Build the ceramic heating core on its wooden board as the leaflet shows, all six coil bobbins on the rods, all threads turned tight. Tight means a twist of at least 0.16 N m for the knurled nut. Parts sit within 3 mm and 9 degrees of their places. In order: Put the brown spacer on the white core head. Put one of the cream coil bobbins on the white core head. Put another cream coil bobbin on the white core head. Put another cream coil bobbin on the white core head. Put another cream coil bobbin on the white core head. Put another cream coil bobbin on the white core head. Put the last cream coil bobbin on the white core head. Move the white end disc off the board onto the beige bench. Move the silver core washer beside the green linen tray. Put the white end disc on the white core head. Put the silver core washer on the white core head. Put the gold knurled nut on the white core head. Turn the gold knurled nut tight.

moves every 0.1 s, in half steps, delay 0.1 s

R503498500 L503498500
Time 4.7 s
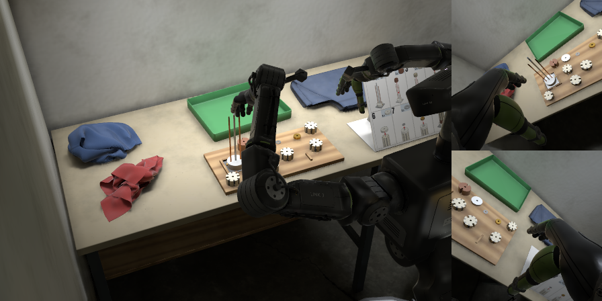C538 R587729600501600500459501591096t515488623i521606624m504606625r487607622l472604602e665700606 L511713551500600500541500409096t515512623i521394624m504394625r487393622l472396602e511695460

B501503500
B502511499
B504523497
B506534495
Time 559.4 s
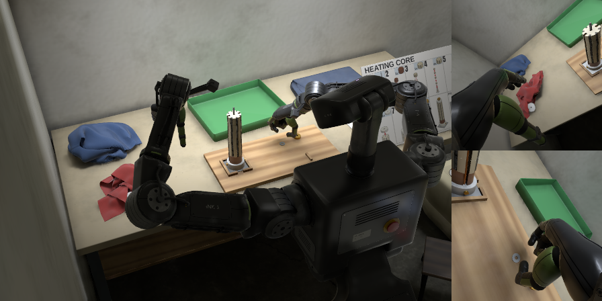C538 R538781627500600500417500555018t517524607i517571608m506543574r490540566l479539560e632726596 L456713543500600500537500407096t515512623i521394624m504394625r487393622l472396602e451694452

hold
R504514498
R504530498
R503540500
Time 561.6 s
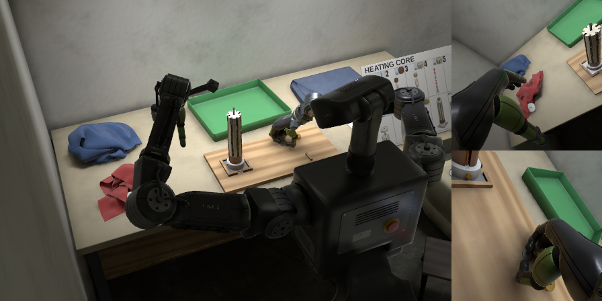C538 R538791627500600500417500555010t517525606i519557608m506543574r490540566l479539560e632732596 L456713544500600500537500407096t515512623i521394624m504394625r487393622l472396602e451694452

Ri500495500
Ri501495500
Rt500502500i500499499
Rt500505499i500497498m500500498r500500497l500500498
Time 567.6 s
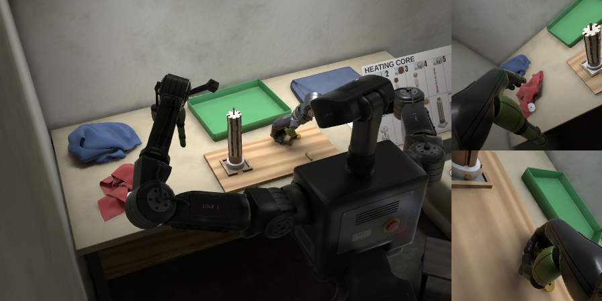C538 R538791627500600500417500555000t517538607i519552608m507543574r490540566l478539560e632732596 L456713544500600500537500407096t515512623i521394624m504394625r487393622l472396602e451694452

Rt500501499i500499499
R503490500t500498499i500500499
R503478500t500492500i499507500
R504468498t500488500i498515500
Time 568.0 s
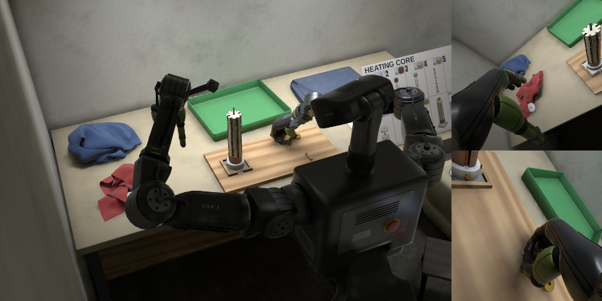C538 R538791627500600500417500555000t517539607i519552608m507543574r490540566l478539560e632732596 L456713544500600500537500407096t515512623i521394624m504394625r487393622l472396602e451694452

R504462498t500487501i498517500
R501462498t500490501e499478502
R501466498t500495500e497476500
R501474498t500498499e497486500
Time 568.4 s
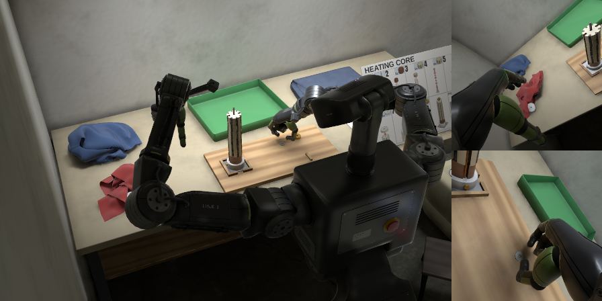C538 R538784627500600500417500555015t517526607i517568608m507543575r490540566l478539560e632728596 L456713543500600500537500407096t515512623i521394624m504394625r487393622l472396602e451694452

hold
R503494500
R503496500
hold
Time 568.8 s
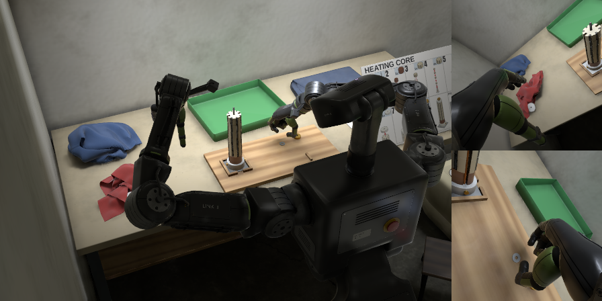C538 R538780627500600500417500555018t517524606i517570608m507543575r490540566l478539560e632726596 L456713544500600500537500407096t515512623i521394624m504394625r487393622l472396602e451694452

R503508500
R503524500
R501534498
R501538498
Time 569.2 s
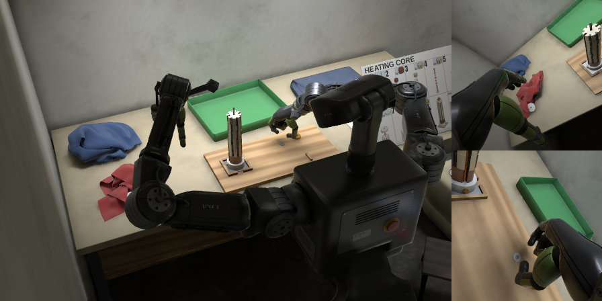C538 R538784627500600500417500555018t517524606i517570608m507543575r490540566l478539560e632729596 L456713543500600500537500407096t515512623i521394624m504394625r487393622l472396602e451694452

R503534500
R504524498
R504512498
hold
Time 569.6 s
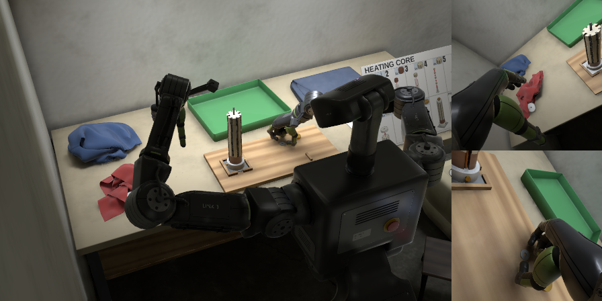C538 R538790627500600500417500555018t517524606i517570608m507543575r490540566l478539560e632731596 L456713544500600500537500407096t515512623i521394624m504394625r487393622l472396602e451694452

hold
hold
Rt501505500i501495500
hold
Rt500504500i500495500
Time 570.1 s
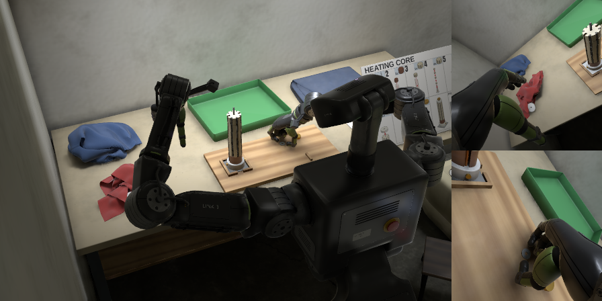C538 R538791627500600500417500555013t518527606i518566608m507543575r490540566l478539560e632732596 L456713544500600500537500407096t515512623i521394624m504394625r487393622l472396602e451694452

R501498498t500502500i500495500
Ri501495500
Rt500497500i501495500
Ri501495500
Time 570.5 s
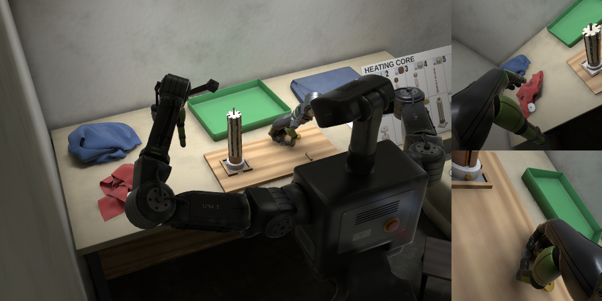C538 R538791627500600500417500555008t518529606i518562608m507543575r490540566l478539560e632732596 L456713544500600500537500407096t515512623i521394624m504394625r487393622l472396602e451694452

Ri500495500
Ri500495500
Ri500495500
Ri501495500
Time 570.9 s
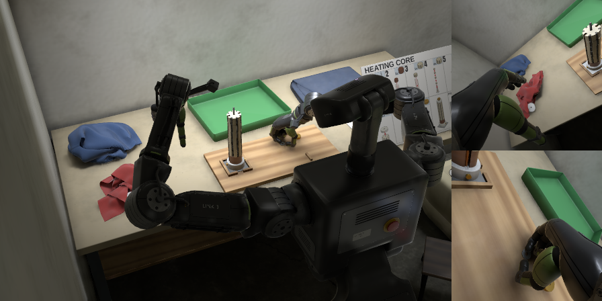C538 R538791627500600500417500555009t517526606i519556608m507543575r490540566l478539560e632732596 L456713544500600500537500407096t515512623i521394624m504394625r487393622l472396602e451694452

Rt500502500i501498499m500500499r500500499l501500499
Rt500505499i501497498m500500497r500500497l501500498
Rt500505500i500498500m499500500r500500499l501500500
Rt500505500m500500501r500500501
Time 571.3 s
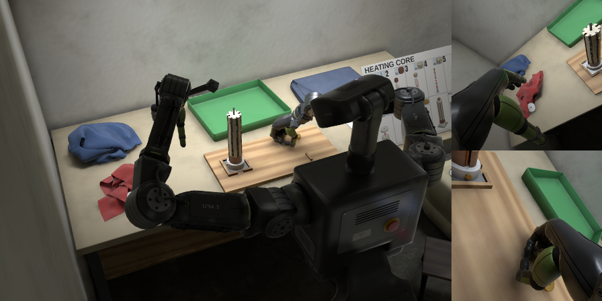C538 R538791627500600500417500555003t518530606i520551607m506543573r490540565l479539559e632732596 L456713544500600500537500407096t515512623i521394624m504394625r487393622l472396602e451694452

Rt500504501l500500501
Rt500505500
Rt500505500
Rt500505500
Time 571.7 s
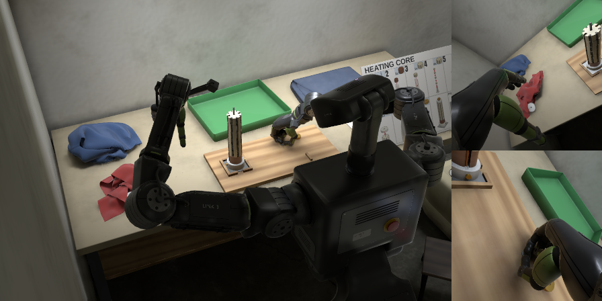C538 R538791627500600500417500555000t518535607i519551608m507543574r490540566l479539560e632732596 L456713544500600500537500407096t515512623i521394624m504394625r487393622l472396602e451694452

Rt500505500
Rt500505500
Rt500505500
Rt500501498i500498498m500500499r500500499
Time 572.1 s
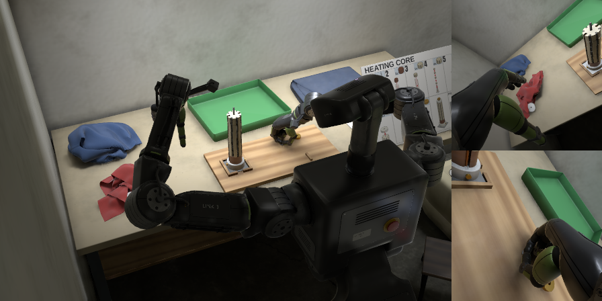C538 R538791627500600500417500555000t517540607i519552609m507543574r490540566l479539560e632732596 L456713544500600500537500407096t515512623i521394624m504394625r487393622l472396602e451694452

R503490500t500499499i500499499
R503478500t500493499i499507499
R503468500t500488501i498516500m500500501
R501462498t500486501i498517500
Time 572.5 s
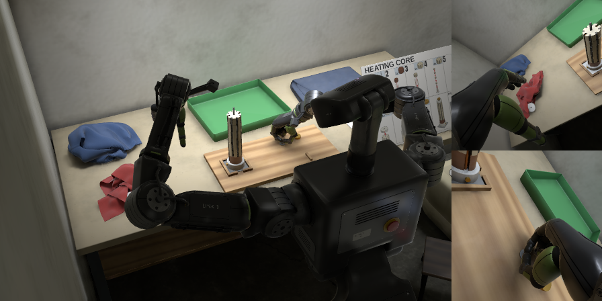C538 R538788627500600500417500555000t517536606i519555608m507543574r490540566l479539560e632731596 L456713544500600500537500407096t515512623i521394624m504394625r487393622l472396602e451694452

R501462498i499512500e500476500 Le502500501
R504464498
R503474500t500498499i500502500r500500501
R501486498
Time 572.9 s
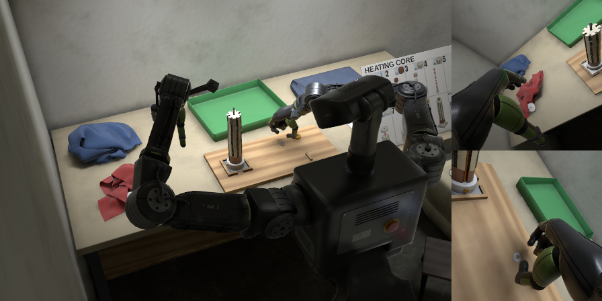C538 R538780627500600500417500555017t517524607i517570608m507543575r490540566l479539560e632726596 L456713543500600500537500407096t515512623i521394624m504394625r487393622l472396602e451694452

hold
hold
R503516500
R503532500
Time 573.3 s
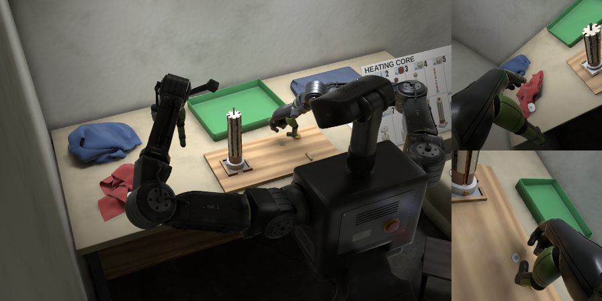C538 R538780627500600500417500555018t517524606i517570608m507543575r490540566l479539560e632726596 L456713544500600500537500407096t515512623i521394624m504394625r487393622l472396602e451694452

R503540500
R503538500
R503532500
R503520500
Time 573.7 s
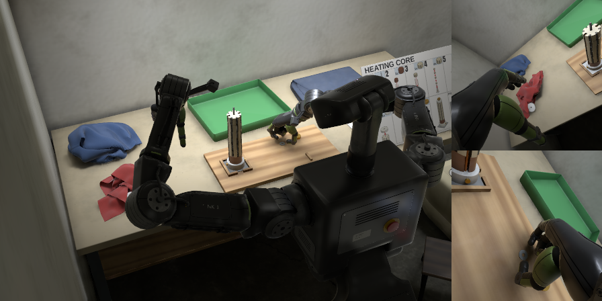C538 R538789627500600500417500555018t517524606i517570608m507543575r490540566l479539560e632730596 L456713544500600500537500407096t515512623i521394624m504394625r487393622l472396602e451694452

hold
R502500497
hold
R503498500
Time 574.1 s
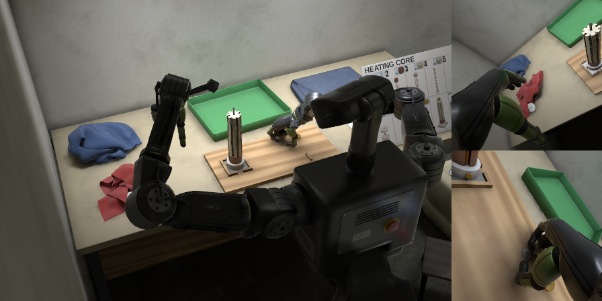C538 R538791627500600500417500555018t517524606i517570608m507543575r490540566l479539560e632732596 L456713543500600500537500407096t515512623i521394624m504394625r487393622l472396602e451694452

Rt500505500i500495500
hold
Ri500495500
Ri501495500
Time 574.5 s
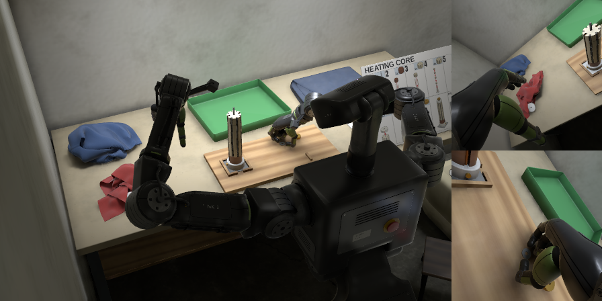C538 R538791627500600500417500555011t517528606i517565608m507543575r490540566l479539560e632732596 L456713544500600500537500407096t515512623i521394624m504394625r487393622l472396602e451694452

Rt500501500i501495500
Rt500501500i501495500
Rt500503500i500495500
Rt500504500i500495500
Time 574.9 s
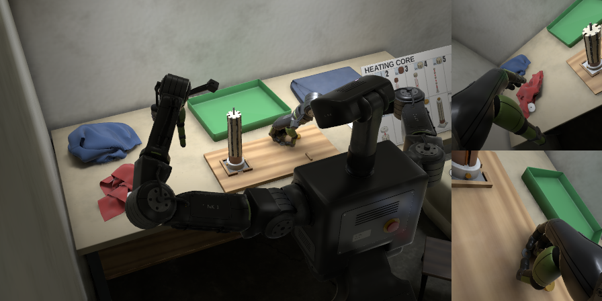C538 R538791627500600500417500555007t517530606i518560608m507543575r490540566l479539560e632732596 L456713544500600500537500407096t515512623i521394624m504394625r487393622l472396602e451694452

Rt500504500i500495500
Rt500504500i501495500
Rt500503500i501495500
Rt500503500
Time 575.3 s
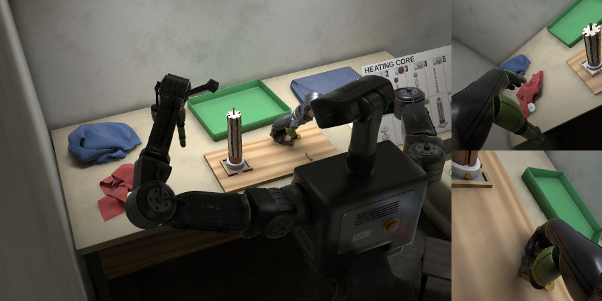C538 R538791627500600500417500555000t517535606i519554608m507543575r490540566l479539560e632732596 L456713544500600500537500407096t515512623i521394624m504394625r487393622l472396602e451694452

Rt500503500i500497500
Rt500501499i500498499m500500499r500500499
Rt501503498i501496498m500500497r500500497l500500497
Rt501503498i501496497
Rm500500497r500500497l501500497
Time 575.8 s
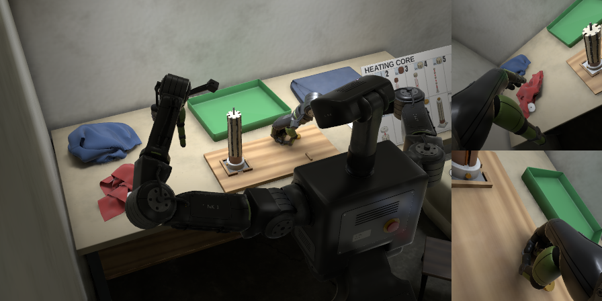C538 R538791627500600500417500555000t518537606i520550607m507543573r490540565l479539558e632732596 L456713544500600500537500407096t515512623i521394624m504394625r487393622l472396602e451694452

Rt500502500i500499500m500500497r500500497l501501498
Rm500500497r500500497l500501498
R501496498t500501500l500500498
R501486498t499498500i499504500m499500500r500501500l500499500
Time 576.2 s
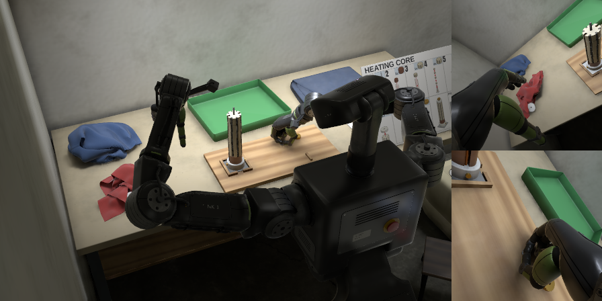C538 R538791627500600500417500555000t518538606i520550608m507543569r490540561l479540555e632732596 L456713544500600500537500407096t515512623i521394624m504394625r487393622l472396602e451694452

R503472500t499493499i498513500m500500503r500500503l500499502
R503464500t499489500i498516500m500500505r500500504l501498503
R504462498t500488501i498516500r500500504e502476501
R501462498l500500502
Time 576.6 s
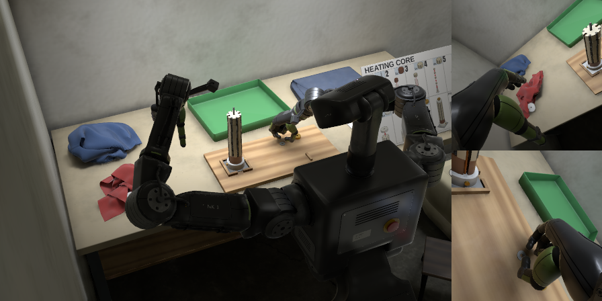C538 R538785627500600500417500555011t517528606i518565608m507543573r490540564l479538558e632729596 L456713543500600500537500407096t515512623i521394624m504394625r487393622l472396602e451694452

R503466500
R502482497
R501492498l500500501
hold
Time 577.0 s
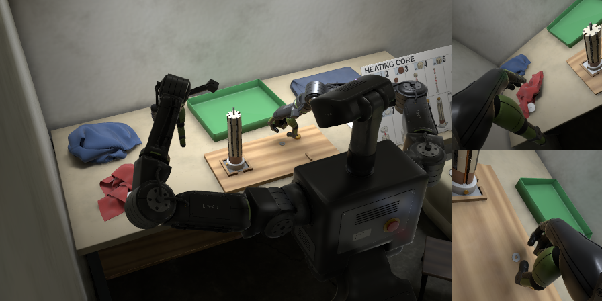C538 R538781627500600500417500555018t517524607i517570607m507543574r490540566l479539559e632726596 L456713544500600500537500407096t515512623i521394624m504394625r487393622l472396602e451694452

R503498500
R503500500
R503514500
R501530498
R501538498
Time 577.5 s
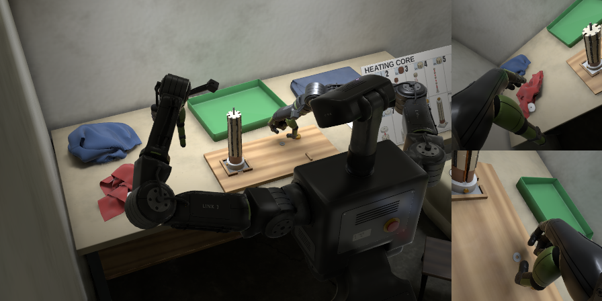C538 R538784627500600500417500555018t517524607i517570607m507543574r490540566l478539559e632728596 L456713543500600500537500407096t515512623i521394624m504394625r487393622l472396602e451694452

R500538500
R500528500
R503518500
R504508498
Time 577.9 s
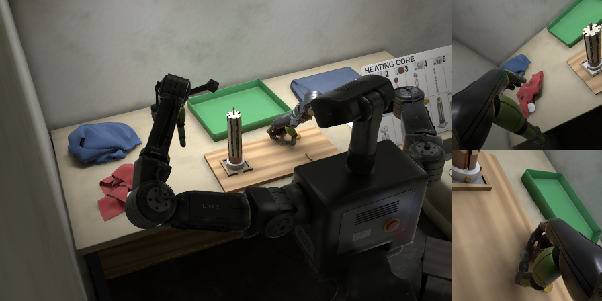C538 R537791627500600500417500555018t517524607i517570607m507543574r490540566l478539559e631732596 L456713544500600500537500407096t515512623i521394624m504394625r487393622l472396602e451694452

hold
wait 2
Rt500505500i500495500
hold
hold
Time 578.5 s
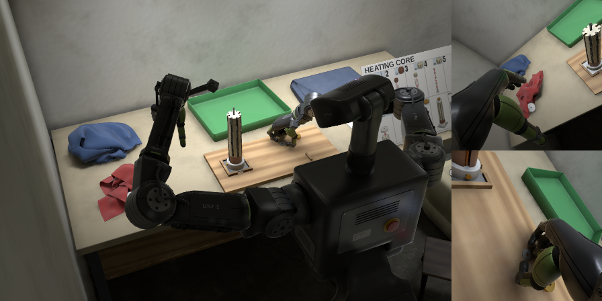C538 R538791627500600500417500555017t517525607i517569607m507543574r490540566l478539559e632732596 L456713544500600500537500407096t515512623i521394624m504394625r487393622l472396602e451694452

Ri500495500
Rt500501500
Rt500497500i501495500
Rt500496500i501495500
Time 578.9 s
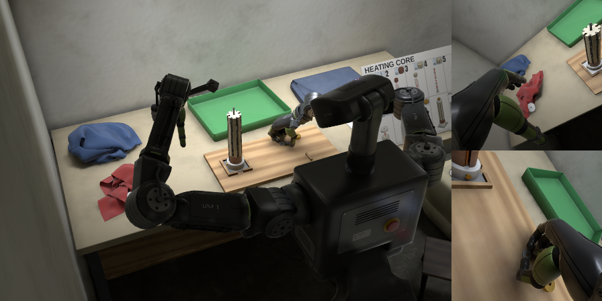C538 R538791627500600500417500555009t517529607i518562608m507543574r490540566l478539559e631732596 L456713544500600500537500407096t515512623i521394624m504394625r487393622l472396602e451694452

Ri501495500
Ri500495500
Ri500495500
Ri500495500
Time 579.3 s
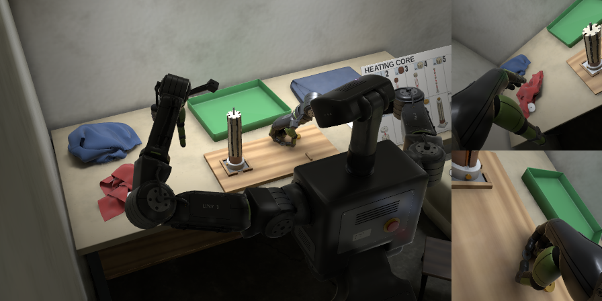C538 R538791627500600500417500555009t517526607i519556608m507543574r490540566l478539559e631732596 L456713544500600500537500407096t515512623i521394624m504394625r487393622l472396602e451694452

Ri501495500
Rt500503499i500498499
Rt500505500i500498500
Rt500505500
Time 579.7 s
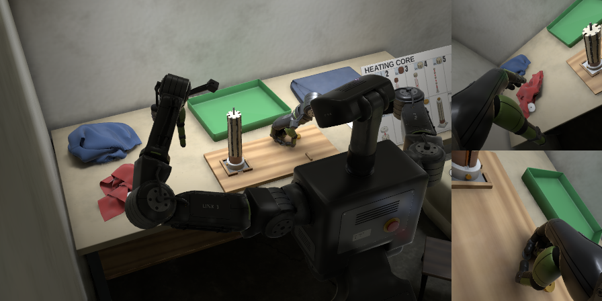C538 R538791627500600500417500555007t517526606i519552608m507543574r490540566l478539559e631732596 L456713544500600500537500407096t515512623i521394624m504394625r487393622l472396602e451694452

Rt500505500
Rt500505500
Rt500505500
Rt500505500
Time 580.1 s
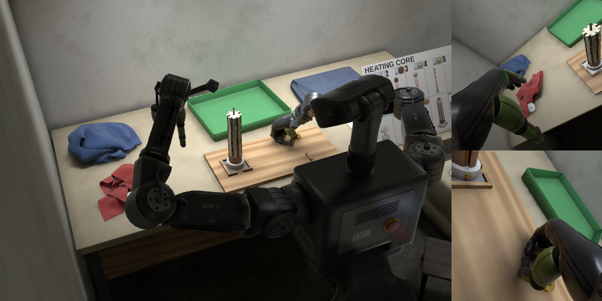C538 R538791627500600500417500555000t517533606i519551608m507543574r490540566l478539559e631732596 L456713544500600500537500407096t515512623i521394624m504394625r487393622l472396602e451694452

Rt500505500
Rt500505500
Rt500505500
Rt500505500
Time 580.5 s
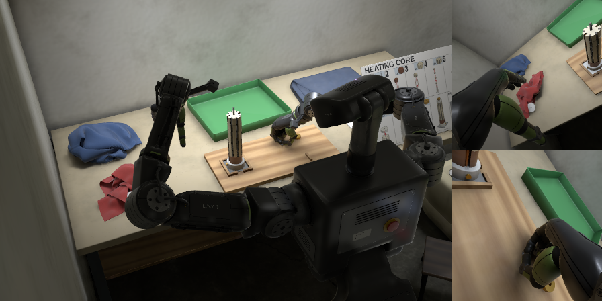C538 R538791627500600500417500555000t517538607i519551608m507543574r490540566l478539559e631732596 L456713544500600500537500407096t515512623i521394624m504394625r487393622l472396602e451694452

Rt501502498i501497498
Rt501502498m500500498r500501498l501501498
R503492500t500500498i500498498r500500498
R503478500t500494500i499507500m500500499r500500499l500500499
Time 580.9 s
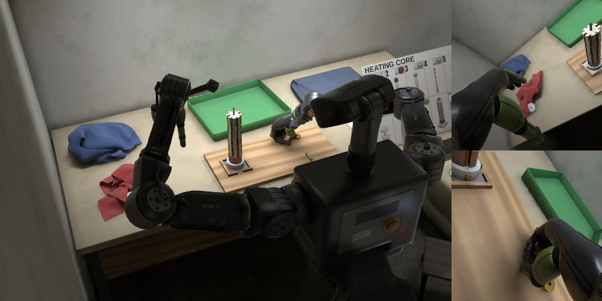C538 R538791627500600500417500555000t518540606i520551608m507543573r490541565l479539558e631732596 L456713544500600500537500407096t515512623i521394624m504394625r487393622l472396602e451694452

R503466500t500488500i498516500m500500501r500500501l500500501
R503462500t499488500i498517500m499500502r500500502l500500502
R501462498t499489501i498513500e499478502
R501464498t500493501m500500501e497478500
